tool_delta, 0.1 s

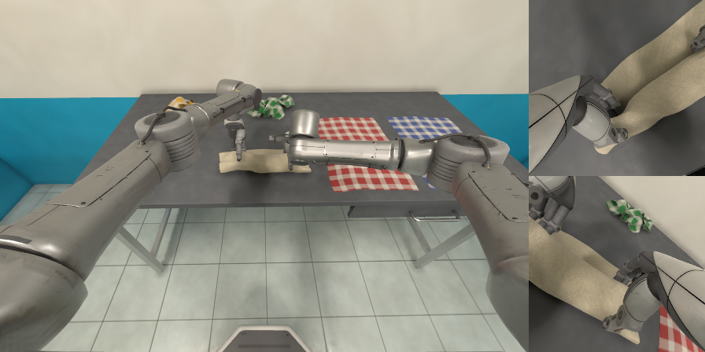R 91 547 574, 0 100 -7, 0 7 100, 66, tips 12 10 134, 25 92 136, 7 92 136, -11 93 132. L -93 550 584, 1 67 -74, 1 -74 -67, 25, tips 15 -30 135, 25 -71 135, 7 -72 135, -11 -72 131. Base. Head 0 48. Camera 1386, 0 75 67, 100 0 0

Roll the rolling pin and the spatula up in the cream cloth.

R499498505483500500516t499491500i500508500m500508500r500507500 L500500500500500500498t500499500i500500500m500500500r500500500 B500500500 E499500
